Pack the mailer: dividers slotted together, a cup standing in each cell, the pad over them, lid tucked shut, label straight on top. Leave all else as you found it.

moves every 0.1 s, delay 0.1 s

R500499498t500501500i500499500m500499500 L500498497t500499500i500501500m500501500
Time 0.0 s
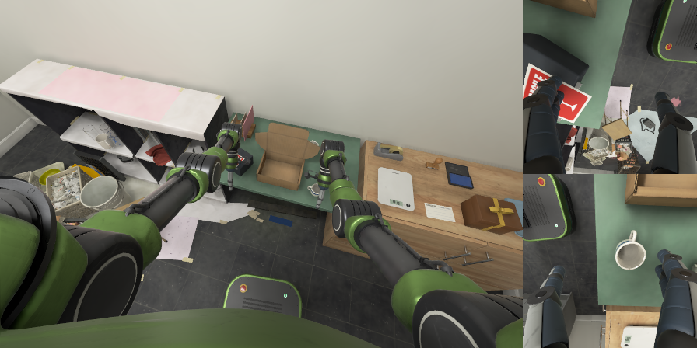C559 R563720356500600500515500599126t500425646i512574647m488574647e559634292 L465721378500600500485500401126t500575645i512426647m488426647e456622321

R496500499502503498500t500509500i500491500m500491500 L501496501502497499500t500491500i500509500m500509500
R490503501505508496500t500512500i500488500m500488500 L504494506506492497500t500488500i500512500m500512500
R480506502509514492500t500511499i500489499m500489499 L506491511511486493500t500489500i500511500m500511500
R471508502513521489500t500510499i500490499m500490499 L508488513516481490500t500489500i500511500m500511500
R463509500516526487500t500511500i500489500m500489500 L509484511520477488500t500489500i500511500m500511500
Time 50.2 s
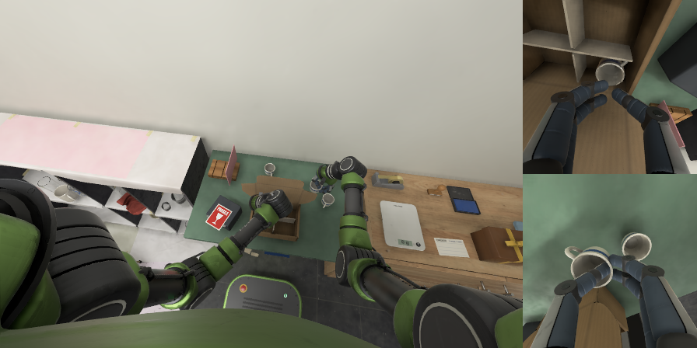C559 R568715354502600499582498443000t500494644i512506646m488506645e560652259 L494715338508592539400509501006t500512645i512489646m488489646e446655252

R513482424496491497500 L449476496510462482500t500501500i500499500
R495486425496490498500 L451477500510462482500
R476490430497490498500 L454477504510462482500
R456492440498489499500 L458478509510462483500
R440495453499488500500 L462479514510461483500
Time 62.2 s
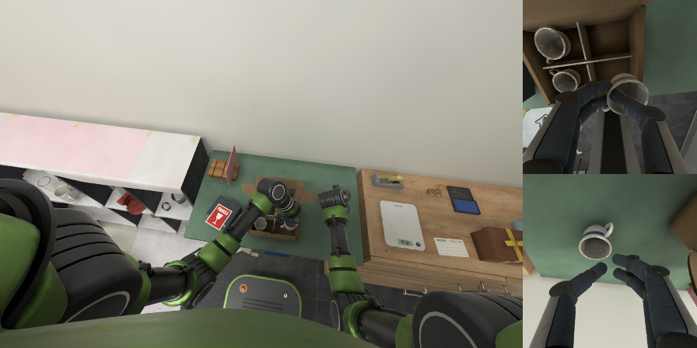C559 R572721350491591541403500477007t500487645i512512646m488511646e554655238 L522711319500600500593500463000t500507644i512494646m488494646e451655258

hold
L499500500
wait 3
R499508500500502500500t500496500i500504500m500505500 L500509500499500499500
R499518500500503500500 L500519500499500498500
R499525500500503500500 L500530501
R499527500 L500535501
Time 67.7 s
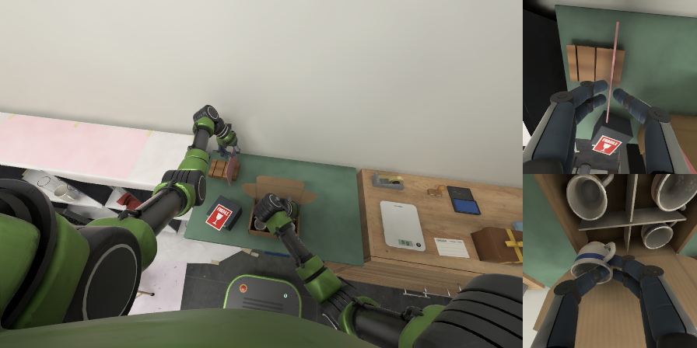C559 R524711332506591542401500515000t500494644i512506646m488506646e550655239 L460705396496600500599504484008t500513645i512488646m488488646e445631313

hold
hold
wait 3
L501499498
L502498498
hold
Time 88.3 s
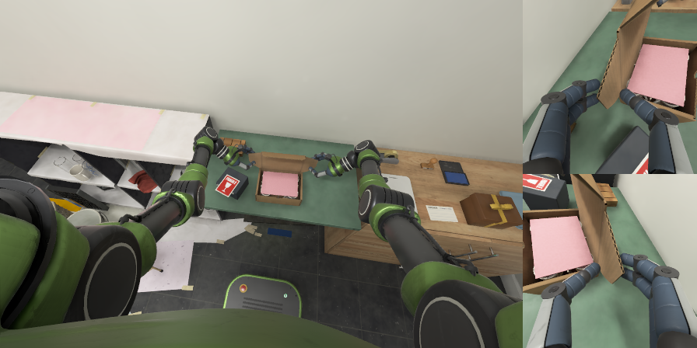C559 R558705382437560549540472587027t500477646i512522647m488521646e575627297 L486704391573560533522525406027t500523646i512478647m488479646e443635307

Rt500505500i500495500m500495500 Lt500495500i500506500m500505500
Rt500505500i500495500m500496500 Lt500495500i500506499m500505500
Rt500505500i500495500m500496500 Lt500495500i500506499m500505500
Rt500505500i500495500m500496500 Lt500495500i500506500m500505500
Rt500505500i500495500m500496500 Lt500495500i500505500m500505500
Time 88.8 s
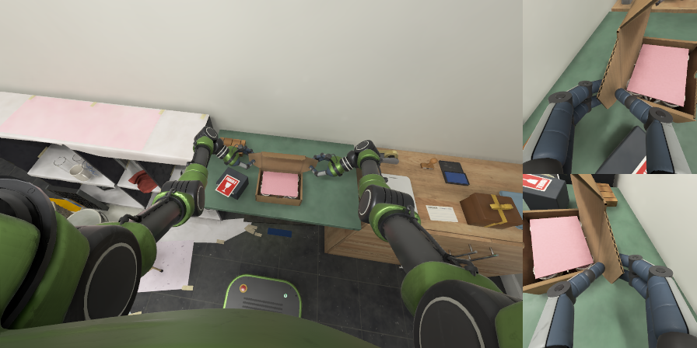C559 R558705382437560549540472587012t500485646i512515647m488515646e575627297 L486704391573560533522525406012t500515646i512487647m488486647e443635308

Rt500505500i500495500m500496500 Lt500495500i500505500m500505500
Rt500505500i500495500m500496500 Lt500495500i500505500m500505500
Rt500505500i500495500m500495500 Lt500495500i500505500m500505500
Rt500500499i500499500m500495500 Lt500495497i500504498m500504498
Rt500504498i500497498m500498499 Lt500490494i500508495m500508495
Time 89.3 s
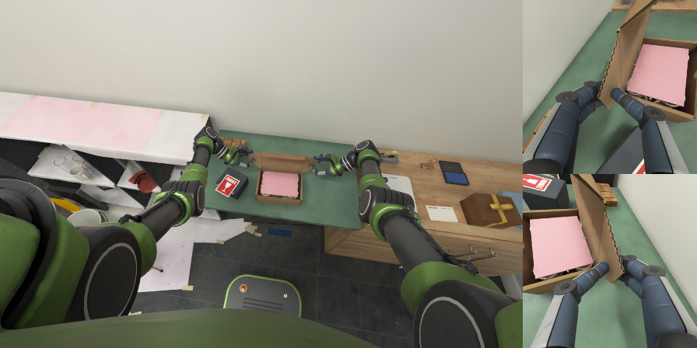C559 R558705382437560549540472587001t500491646i512509647m488510647e575627297 L486704391573560533522525406001t500510646i512492648m488491647e443635308

Rt500510495i500492496m500494497 Lt500485492i500511494m500511494
Rt500516493i500489495m500491495 Lt500486493
R500498497500502500500t500516492i500489495m500490495 L499499498500498500500
R499498495499505500500i500488495 L499499496499495500500i500511495
R498498492498511501500t500514493 L500499492498489499500
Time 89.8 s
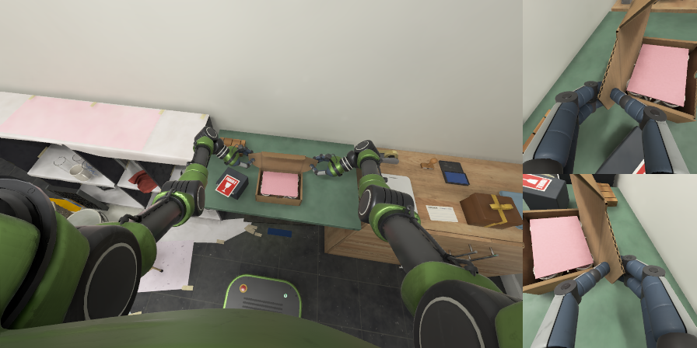C559 R558705382437560549541472587000t500493645i512508646m488509646e575628295 L486704391572560533523525406000t500508645i512493646m488492646e443636306

R496498488496519502500 L501499488496482498500
R494499484495526504500m500489495 L502499483495475497500
R491499481494531505500 L504499480494471497500
R488499481493533507500 L507499479493468495500
R485498482493535508500 L510499480493467494500
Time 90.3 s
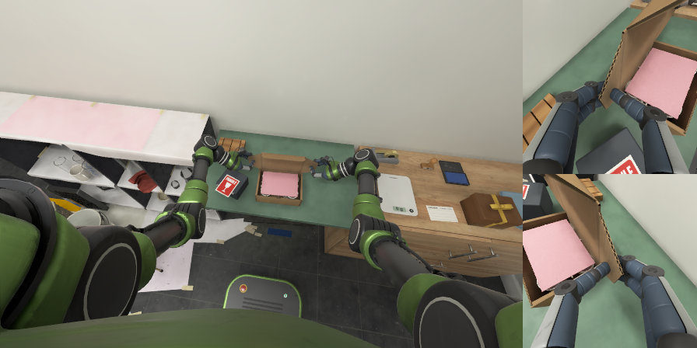C559 R556705378452562562566479572000t500493645i512507646m488510647e567645274 L487705386562562549549518415000t500508644i512494646m488490646e444648287

R482499485494535510500 L513499482494466493500t500488495i500510496m500514495
R480499487495535511500t500512494i500489495m500486494 L516500484495466492500
R479499489497535511500 L518500485495466492500
R479500492498535511500 L519500487496466492500i500512495m500512495
R478501492501534511500m500489495 L519502487499468491500
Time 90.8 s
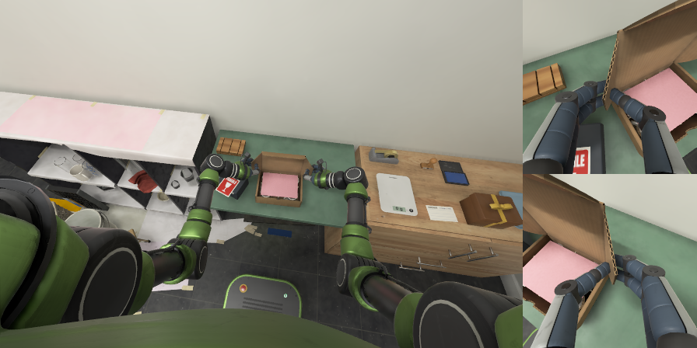C559 R551705374475563573592493538000t500494644i512508647m488509646e560652257 L490704382542562566581508442000t500507644i512493646m488492646e446653270

R479504491507531511500 L518504486505471489500
R482507488513525509500 L515508484511476489500
R487511485519518505500 L510511483517483491500
R492513484520511501500 L504513483519489494500t500488494i500512494m500509496
R495514484520506499500i500487495m500491497 L500514484519493497500
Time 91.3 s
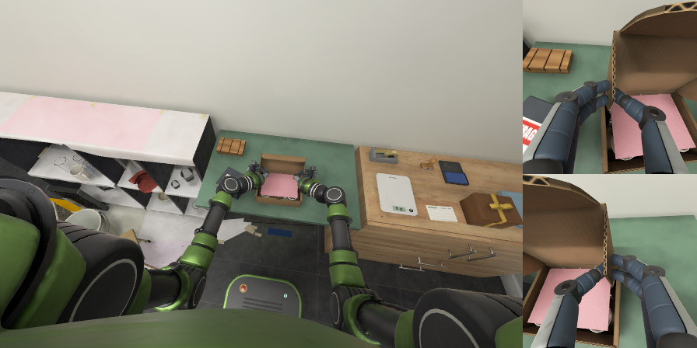C559 R544706371500551586600505497000t500493645i512508646m488508645e554655238 L497706376521550584598497478000t500508645i512493646m488493646e445655252

R497514486518503498500 L499514487518496498500
R498514488516502498500 L499514489516497499500
R498514490515502497500 L499514491516498499500
R498514491514501497500 L499514492515498499500
R498514492515501497500 L500514492515498498500
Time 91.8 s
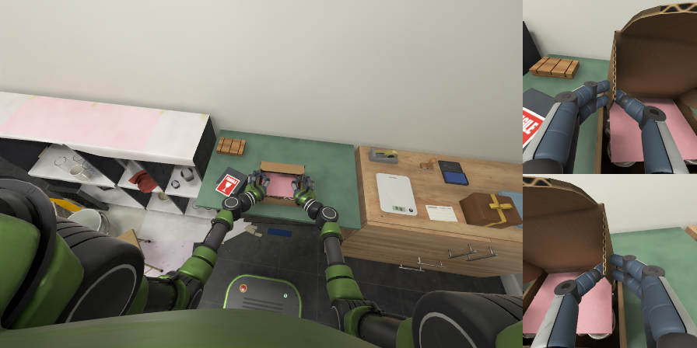C559 R543710367505531595600505493000t500493645i512508646m488508645e554656235 L496710372517530594599498483000t500508645i512493646m488493645e444656250

R498514493515501498500 L500514493515498498500
R498515494516501498500 L500515494516498498500
R499516494516501498500 L499515494516498498500
R499515495515502497500 L499514495515498498500
R499512496512502498500 L499511496513498499500
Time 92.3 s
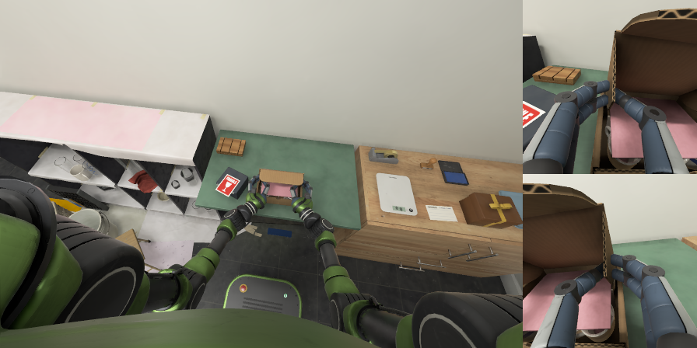C559 R543716363507509599600504493000t500493645i512508646m488508646e554655242 L496716369515508599599497485000t500508645i512493646m488493645e447655257

R499508497509501498500 L500508497509498500500
L500504498
hold
L500500500501500500500
hold
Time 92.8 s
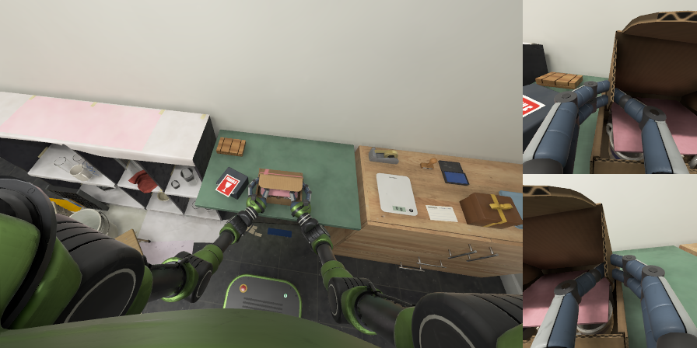C559 R543718362509499600600503491000t500493645i512507646m488508646e554654247 L496718367513498599599498487000t500508645i512493646m488493646e449655261

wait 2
Rt500510496i500491496m500493497
Rt500503499i500497499m500497499
R499500499t500499500i500501500m500501500
Rt500498499i500502500m500502500
Rt500497500i500503500m500503500
Rt500496500i500504500m500504500
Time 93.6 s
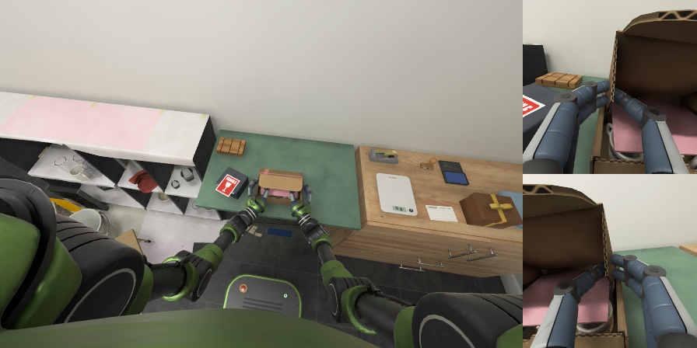C559 R543718362509499600600503491001t500491645i512510647m488510646e554654248 L496718368513498599599498487000t500508645i512493646m488493646e449655262

Rt500488500i500512499m500513500
Rt500480500i500522499m500523499
Rt500482500i500519500m500519500
Ri500510500m500509500
hold
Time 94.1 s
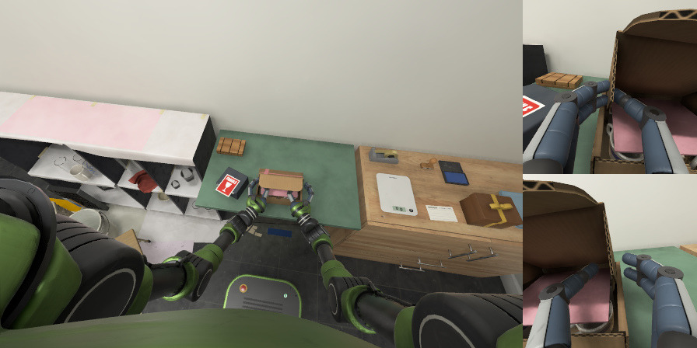C559 R543718362508499600600503492040t500472645i512529646m488530646e554654248 L496718368513498599599498487000t500508645i512493646m488493646e449655262

Rm500499500
R500500497
R499500488
R498499476 L501500499
R496497461502498496500
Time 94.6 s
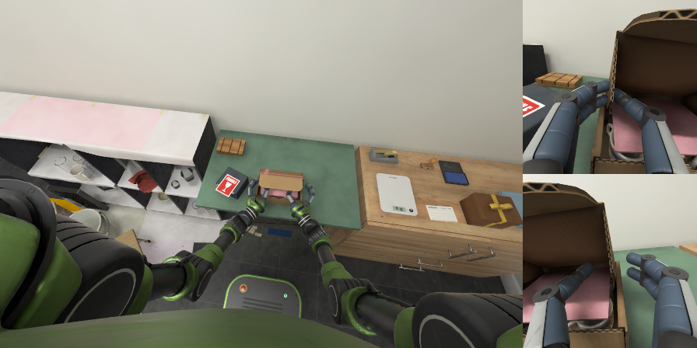C559 R543718360508499600600503492046t500468645i512531646m488532646e554655247 L496718368513498599599498487000t500508645i512493646m488493646e449655262

R494495452505495492500
R491490453510490484500
R489485459515486477500
R488482467518483472500
R487481472520481470500
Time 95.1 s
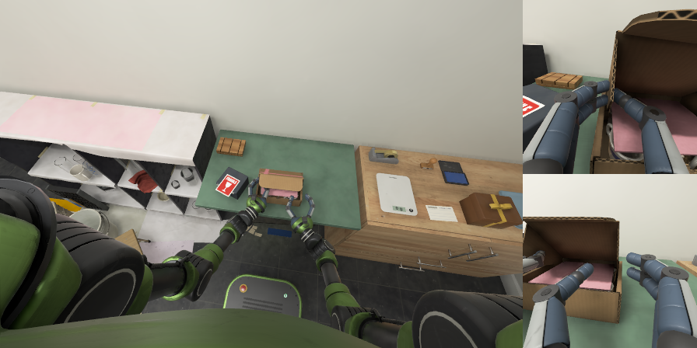C559 R539714342493485599598481504046t500468645i512531646m488532646e553655230 L496718368513498599599498487000t500508645i512493646m488493646e450655262

R487480476520480469500
R487479478520479469500
R487479481520479469500
R488479484520479469500
R489479488520479470500
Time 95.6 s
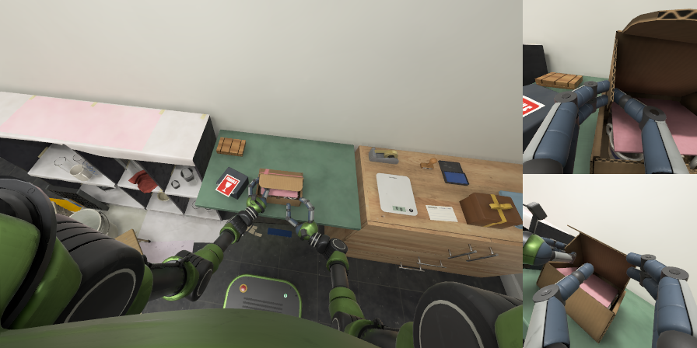C559 R533706334460471587580442517046t500468645i512531646m488532646e552655227 L496718368513498599599498487000t500508645i512493646m488493646e450655262

R490479490520479470500
R490479492520479470500
R491479493520478470500
R492479495519478470500
R492479497519478470500
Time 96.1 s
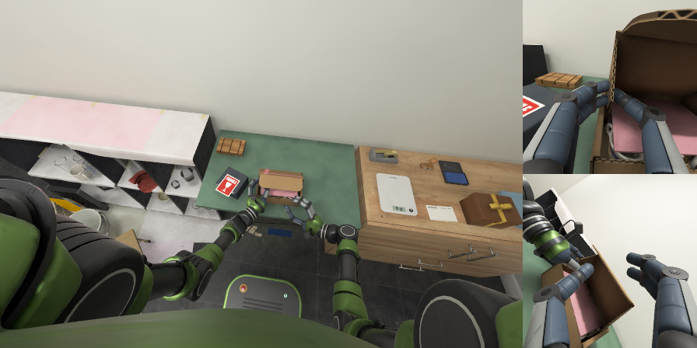C559 R528698330425474561543411515046t500468645i512531646m488532646e551655227 L496718368513498599599498487000t500508645i512493646m488493646e449655262

R493479499519478470500
R493479500520478470500
R494480501520478470500
R494481503520478471500
R494482504519478471500
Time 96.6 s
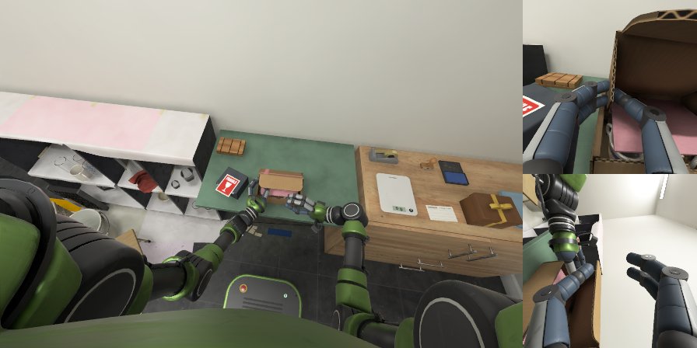C559 R525690329405499531500400495046t500468645i512531646m488532646e553655230 L496718368513498599599498487000t500508645i512493646m488493646e449655262

R494483506519478470500
R494484508519478470500
R494485511519478470500
R494487514519478470500
R494489517519477470500
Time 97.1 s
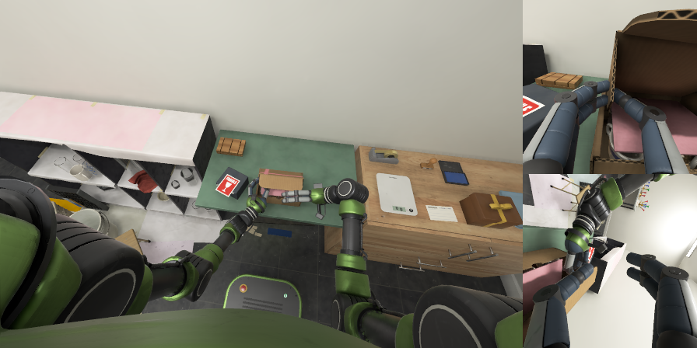C559 R522685332406535505466413464046t500468645i512531646m488532646e554655237 L496718368513498599599498487000t500508645i512493646m488493646e449655262

R495492520519477470500
R495494522519478471500
R495496524519478471500
R495497525519478470500
R494498527519478470500
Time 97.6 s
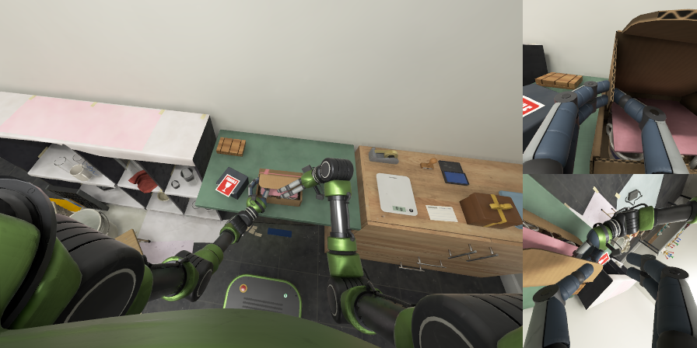C559 R521683340429570492453444432046t500468645i512531646m488532646e554654247 L496718368513498599599498487000t500508645i512493646m488493646e449655262

R494500528518478470500
R495501529518478470500
R495502529518478469500 Lt500487493i500511495m500508497
R495503529518478469500
R495504528517478469500
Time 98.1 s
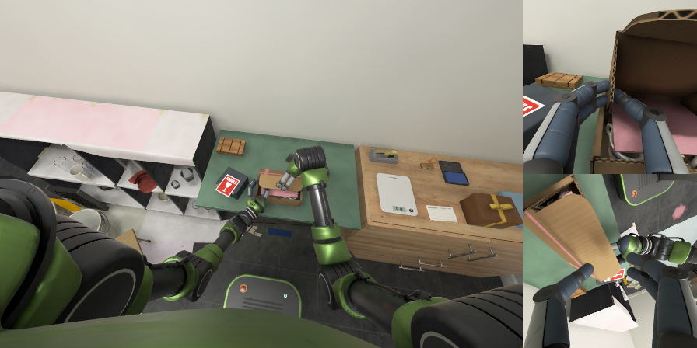C559 R520684352467594497463484409046t500468645i512531646m488532646e550653256 L496718367513498599599498487000t500507645i512493646m488492646e450655262

R495509526516479472500
R496514522514482475500
R497522515510488483500
R499529507505493491500
R500531503501497497500
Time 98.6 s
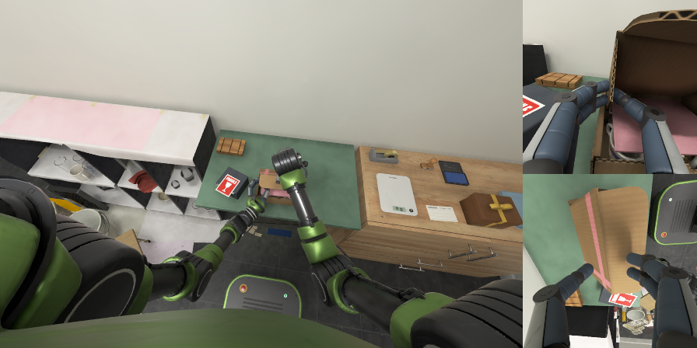C559 R519691362501599511487511402046t500468645i512531646m488532646e545652258 L496718367513498599599498487000t500507644i512493646m488492646e450655262

R501529502498499500500
R502525504496500501500
R502523507495501501500
R502520508493500501500
R502515508491500501500i500499501m500499501
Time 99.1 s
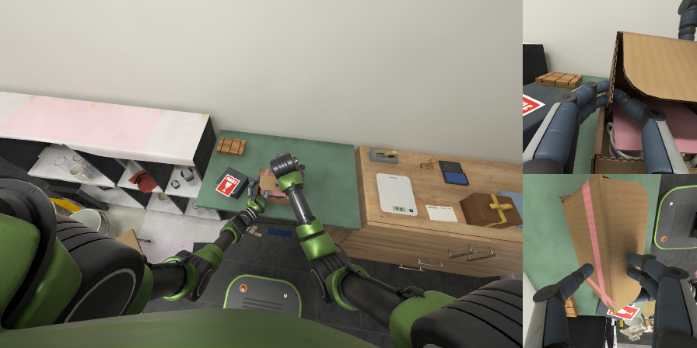C559 R519701364501600507487507401046t500468645i512531646m488532646e545651260 L496718367513498599599498487000t500507644i512493646m488492646e450655262

R502510505493500501500
R501505503
Lt500488494m500510496
Rm500497500
Ri500497500
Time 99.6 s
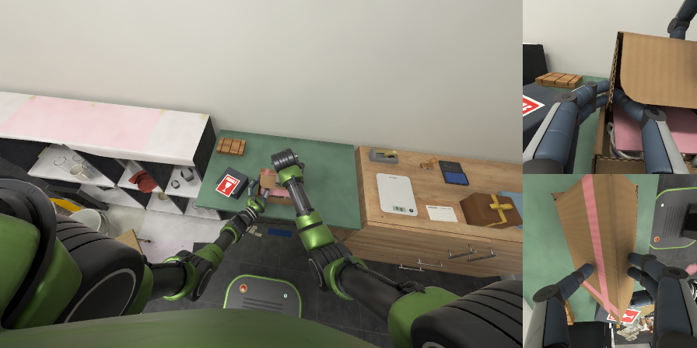C559 R519704366500600499487499401047t500468645i512532647m488532647e543649266 L496718368513498599599498487000t500507644i512493646m488492646e450655262

hold
Ri500497500m500497500 Lt500494497i500506498m500505498
Ri500497500m500497500 Lt500501500i500501500m500501500
Lt500501500i500499500m500498500
Ri500497500m500497500 Lt500502500i500497500m500497500
Lt500503500i500496500m500496500
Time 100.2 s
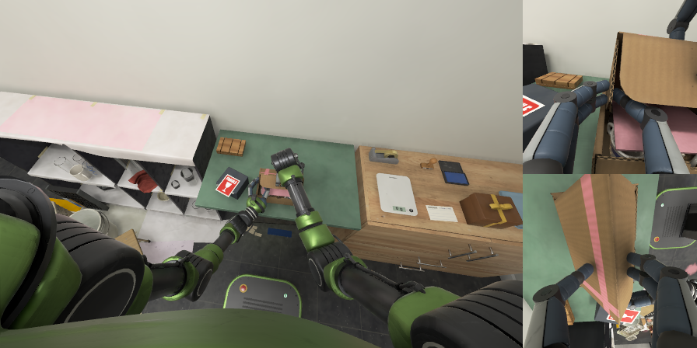C559 R519704366500600499487499401046t500468645i512531647m488531647e543649266 L496718368513498599599498487002t500509645i512490646m488489647e450655262

Lt500508500i500492500m500493500
L500500499t500510501i500490500m500491500
Ri500497499 Li500493500m500493500
hold
Rm500497499 Lt500502500m500499500
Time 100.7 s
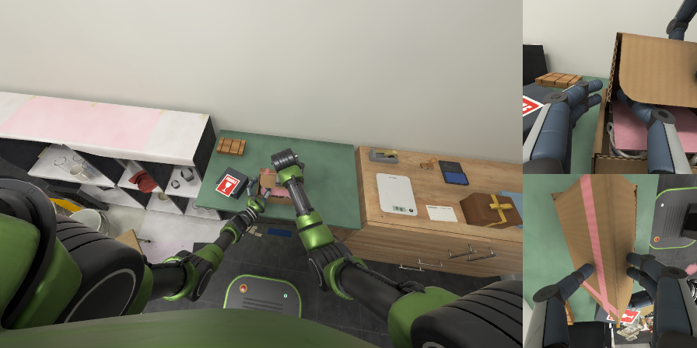C559 R519704366500600499487499401046t500468645i512531647m488531647e543649266 L496718368513498599599498487021t500519646i512481646m488481647e450655262

L499499493i500499500
L498500482
Ri500498500m500498500 L496500469
L495500458
L491501454503502504500
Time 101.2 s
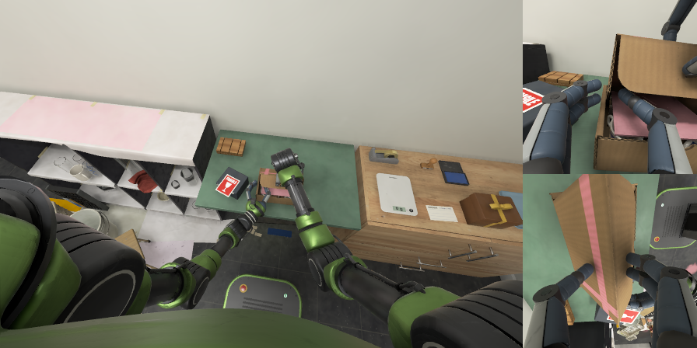C559 R519704366500600499487499401045t500468645i512530646m488530646e543649266 L495718361513498599599498487023t500521646i512480646m488480647e448655257

L484502457508506509500
R500502498503500500500m500499500 L478502466513510516500
R500505495507500500500 L472503477518514523500
R499509491510500499500 L469504484520517527500
R499512489513500498500i500499500 L466505487521519529500
